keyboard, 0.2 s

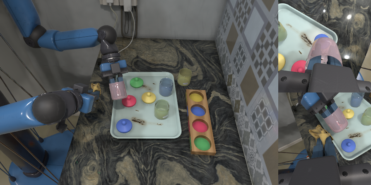R -156 550 473, 27 63 73, 93 4 -38, 7. L -81 621 538, 19 71 -68, -94 -7 -34, 18. Base. Camera 752, -1 75 66, 100 1 0

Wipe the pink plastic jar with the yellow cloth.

L> z12
